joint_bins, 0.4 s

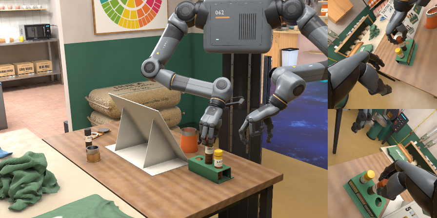R joints 21 34 -81 112 -11 -91 100, 385 -49 941, -1 -7 -100, 97 -25 1, 20, tips 16 29 123, 25 62 124, 6 67 124, -14 43 56. L joints 15 51 -39 115 65 -56 -30, 468 131 996, 1 0 -100, -31 95 0, 62, tips 17 -7 124, 27 -86 125, 6 -87 125, -13 -40 66. Torso joints 874. Base. Camera 1749 239 1459, -91 -32 -26, -32 95 -3

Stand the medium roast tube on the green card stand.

127 127 127 122 127 132 130 14 128 128 128 128 128 128 128 128 128 128 128 128 128 128 128 128 128 128 128 167 128 128 128 128 128 128 128 128 128 128 128 128 128 128 128 128
